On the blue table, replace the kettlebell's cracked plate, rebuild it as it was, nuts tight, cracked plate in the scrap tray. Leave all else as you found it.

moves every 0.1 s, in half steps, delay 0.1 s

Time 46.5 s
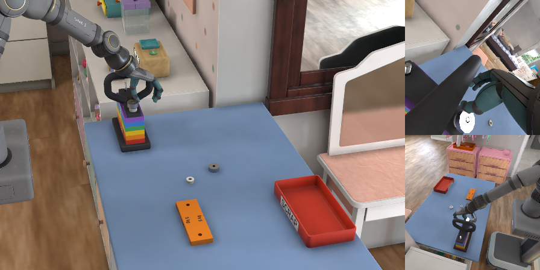C531 R461732681499600500596500527038t516518604i520568605m506569606e386639633

R471498458t499494500
R475496466t496497500
R478494480t495500500
R483494491t496502500
hold
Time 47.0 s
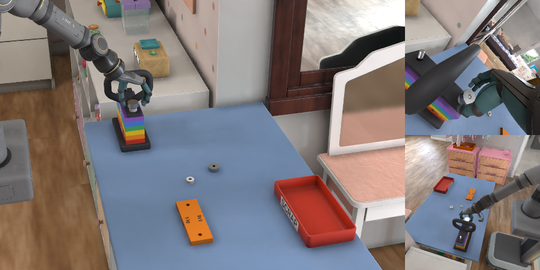C531 R454731675500600500596500527044t514510605i520567605m506566606e380636631

Rt499502500
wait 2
Rt500503500i500497500m500496500
Rt500505500i500495500m500494500
hold
Rt500505500i500495500m500494500
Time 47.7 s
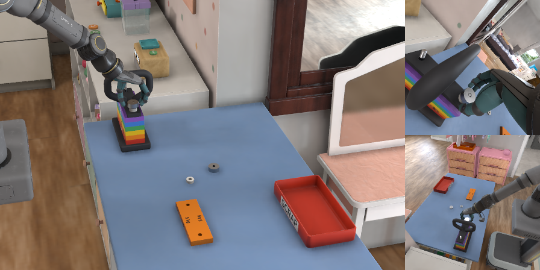C531 R454731675500600500596500527037t513514605i520564605m506563606e379635630

Rt500505500i500495500m500494500
Rt500505500i500495500m500494500
Rt500505500i500495500m500499499
Rt500502499i500499500m500497499
Rt500508498i500497499m500494498
Rt501514496i499494498m499491497
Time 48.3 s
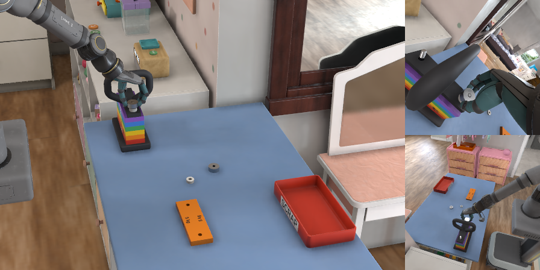C531 R454731675500600500596500527027t513519605i520558606m506558606e379635630

R500498498t501512497i499495498m499492497
R500494498t501512497i499495499
R500490498i500494499
R500488498
R502488498t500512497
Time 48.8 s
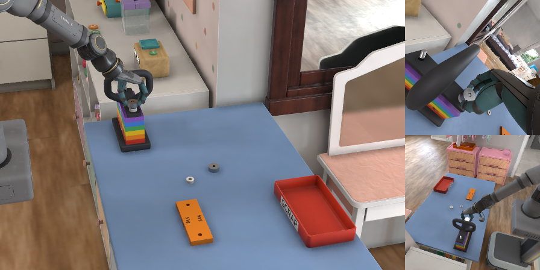C531 R454730675500600500596500527025t513521604i520558605m505557605e379635630

R502490498
Rt500513497i499493498m500492497
hold
hold
R502480498t500514496
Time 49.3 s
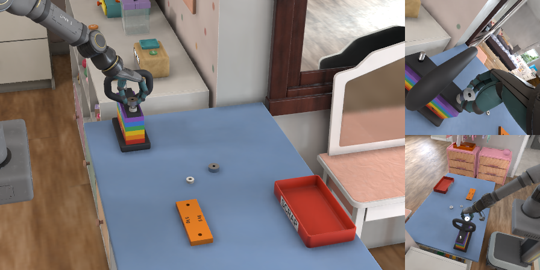C531 R454729675500600500596500527024t513520604i520557605m505557605e379634629

R504464498500498500500t500515496
R517460491500494500500
R533476479500490500500t501516496i499493498m500491497
R556512468500482500500
R573548458500476500500
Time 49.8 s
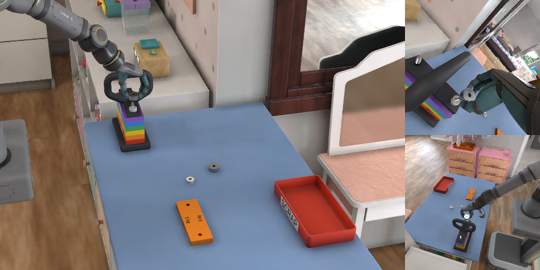C531 R456724674500600500596500529024t513520604i520557605m505557605e380632625

R588576449500472500500
R594590447500470500500
R594596447502470500500
R588604449502470500500
R573612456502474500500
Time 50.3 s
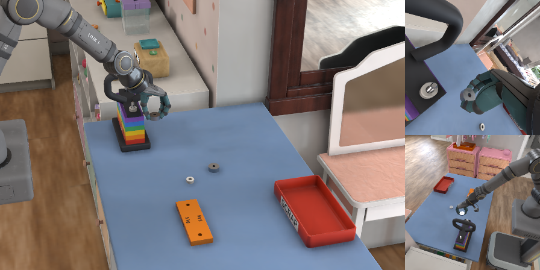C531 R472738665499600499588501547024t513520604i520557605m505556605e400639620

R558620466502480498500
R537610479
R519592489502494500500
R508564495
R502542498t501512497i499494499m500494498
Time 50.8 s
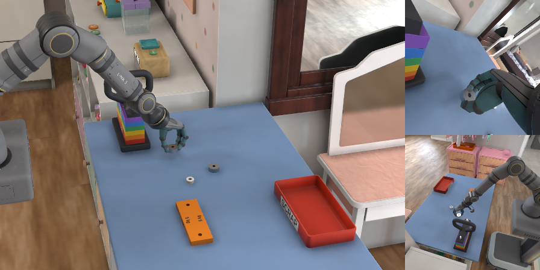C531 R483760659500600500582500558024t513520604i520557605m505556605e420654613

R500524498t500504499i500498499m500498499
Rt500499500i500501500m500501500
Rt500499500i500501500m500501500
Rt500499500i500502500m500502500
Rt500498500i500503500m500502500
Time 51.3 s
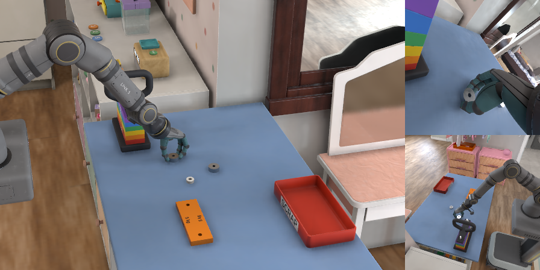C531 R484766658500600500582500558028t513518604i520559605m505558605e422658613

Rt500495500i500506500m500507500
R500498500t500495500m500507500
hold
hold
Ri500501500
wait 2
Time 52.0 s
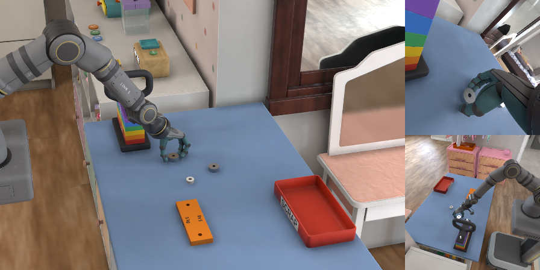C531 R484766658500600500582500558040t513513604i520565605m505566605e422658614

R500480498
R500458500
R494424502500502500500
R488400507500504500500
R471386514500508500500
R454384524500514500500t500502500i500498500m500498500
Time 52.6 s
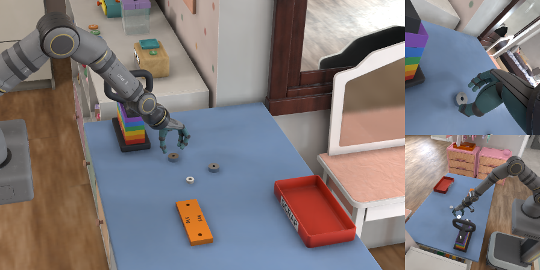C531 R483756659500600500582500557040t513513604i520565605m505566605e418652612

R434396535500522500500t500505499m500497499
R421406544500528500500t500502500m500498500
R412416551500530500500t500505499i500498500m500497499
R408420551500532500500t500499500i500500501m501500500e371458550
R411428549500530500500
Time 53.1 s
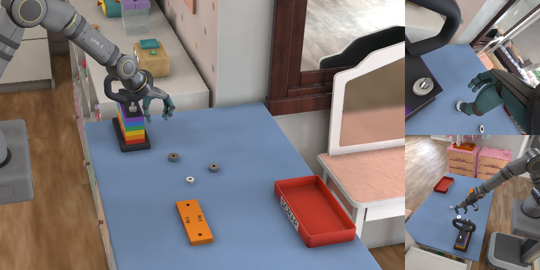C531 R470735666500600500589500545035t513516604i520563605m505563605e397637621

R419438544500528500500t500498501i500501500
R438464535500522500500
R458490525500516500500
R477506512
R490510505
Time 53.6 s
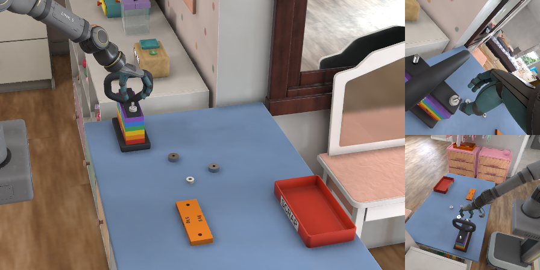C531 R455725674500600500596500528036t513515605i520564605m506564605e379633626

hold
hold
hold
hold
R502514500t500502500
R502528500t500506499i500498500m499498500
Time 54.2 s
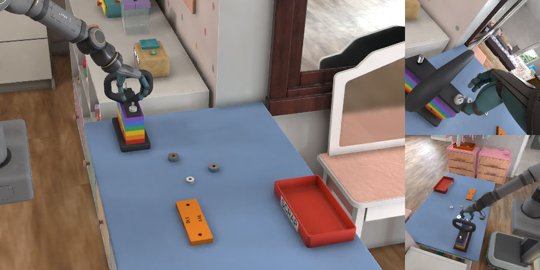C531 R454726675500600500596500527036t513515605i520564605m506564605e378633627

R500544498t500503500
R500548498t500502500i500499500m500499500
R500538498t500506499i500497500m500497500
Rt500501500i500499500m501500500
Rt500504499i500497500m500498500
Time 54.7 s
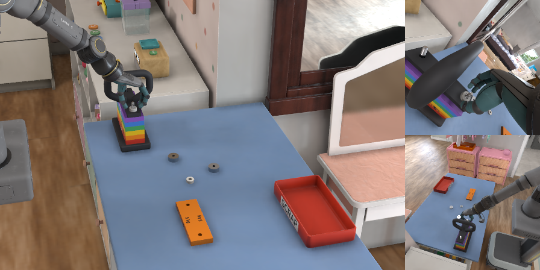C531 R454734675500600500596500527029t513520604i520562605m505562605e379636632

R502502498t500497500i500499500
Rm500499500
Rt500502500i500495500m500496500
Rm500496500
Ri500495500m500496500
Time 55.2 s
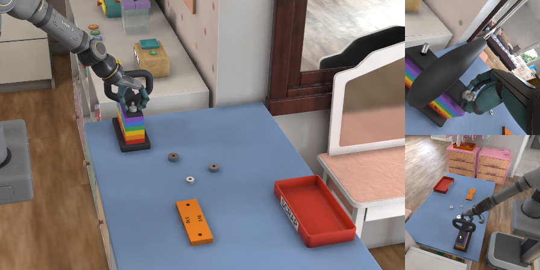C531 R454735675500600500596500527024t513521604i520558605m506558605e379637633

Rt500503500i500495500m500496500
Ri500495500m500496500
Rt500498500i499500500m500495500
Rt500499500i500499500m500499500
Rt500504499i499497499m500499499
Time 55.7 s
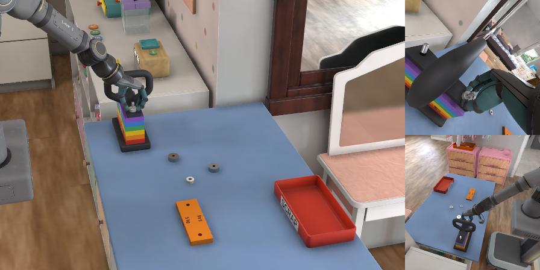C531 R454735675500600500596500527019t513522604i520554606m506553605e379637633

Rt500506499i500495499m500499499
Rt500504499i500497499
hold
Rt501504499i499497499m500498499
Rt501505499
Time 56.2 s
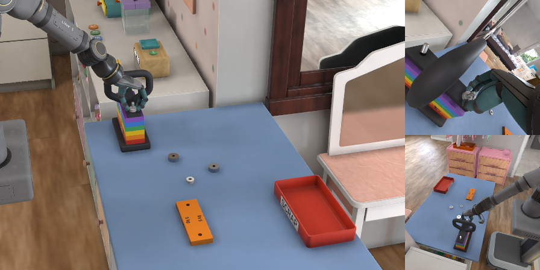C531 R454735675500600500596500527017t513524604i520553605m506554605e379637633

Ri499496499
hold
Rm500497499
R500496498
R500482498t501505499
